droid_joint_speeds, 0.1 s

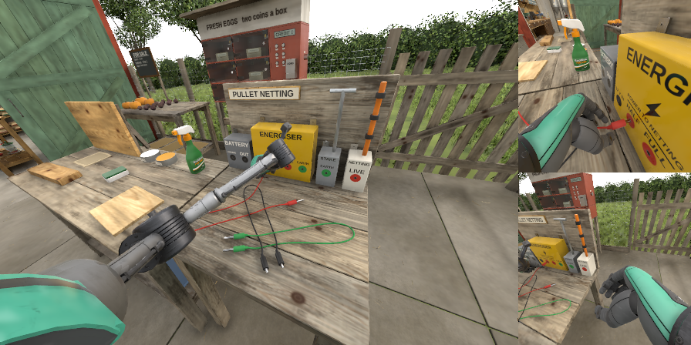R joints 50 65 -10 113 -88 73 -135, 521 -227 246, -2 65 -76, 100 3 0, 23, tips 15 28 124, 21 66 126, 4 66 125, -12 66 122, -28 68 109. L joints 65 31 -45 84 5 -99 125, 690 294 64, 56 -1 -83, 0 -100 1, 9, tips 15 -30 124, 15 -64 126, 7 -44 74, -10 -40 66, -21 -40 59. Torso joints 173. Base. Head 27 23. Camera 180 42 435, 72 42 -55, 44 -89 -10

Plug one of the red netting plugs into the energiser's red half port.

[0.00, 0.00, 0.00, 0.00, 0.00, 0.00, 0.00, 0.77, 0.000, 0.000, 0.000, 0.000, 0.000, 0.000, 0.000, 0.000, 0.000, 0.000, 0.000, 0.000, 0.000, 0.000, 0.000, 0.00, 0.00, 0.00, 0.00, 0.00, 0.00, 0.00, 0.94, 0.002, -0.029, 0.000, 0.001, 0.048, 0.000, 0.000, 0.000, 0.000, 0.000, 0.000, 0.000, -0.003, 0.000, 0.009, 0.000, 0.000, 0.000, 0.00, 0.00, 0.00]
